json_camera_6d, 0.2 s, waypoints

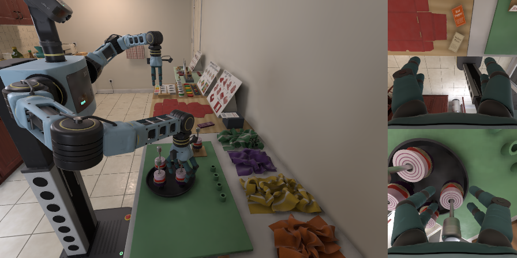R -47 168 719, -2 88 47, 79 30 -53, 60, tips 19 -38 131, 19 38 131, -19 38 131, -19 -38 131. L -210 -280 1071, -2 88 48, 14 48 -87, 112, tips 19 66 131, 19 -66 131, -19 -66 131, -19 66 131. Base. Camera 1444, 2 -88 -48
{"right": {"position": [-0.047, 0.168, 0.719], "rotation": [0.609, -0.364, 0.705, 0.793, 0.304, -0.528], "gripper": 0.060, "thumb": [0.019, -0.038, 0.131], "index": [0.019, 0.038, 0.131], "middle": [-0.019, 0.038, 0.131], "ring": [-0.019, -0.038, 0.131]}, "left": {"position": [-0.210, -0.280, 1.071], "rotation": [0.990, -0.045, 0.134, 0.139, 0.478, -0.868], "gripper": 0.112, "thumb": [0.019, 0.066, 0.131], "index": [0.019, -0.066, 0.131], "middle": [-0.019, -0.066, 0.131], "ring": [-0.019, 0.066, 0.131]}, "base": [0.000, 0.000, 0.000]}

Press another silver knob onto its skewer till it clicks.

{"right": {"position": [-0.047, 0.175, 0.724], "rotation": [0.609, -0.368, 0.703, 0.793, 0.302, -0.529], "gripper": 0.060, "thumb": [0.019, -0.038, 0.131], "index": [0.019, 0.039, 0.131], "middle": [-0.019, 0.038, 0.131], "ring": [-0.019, -0.038, 0.131]}, "left": {"position": [-0.210, -0.280, 1.071], "rotation": [0.990, -0.045, 0.134, 0.139, 0.477, -0.868], "gripper": 0.112, "thumb": [0.019, 0.066, 0.131], "index": [0.019, -0.066, 0.131], "middle": [-0.019, -0.066, 0.131], "ring": [-0.019, 0.066, 0.131]}, "base": [0.000, 0.000, 0.000]}
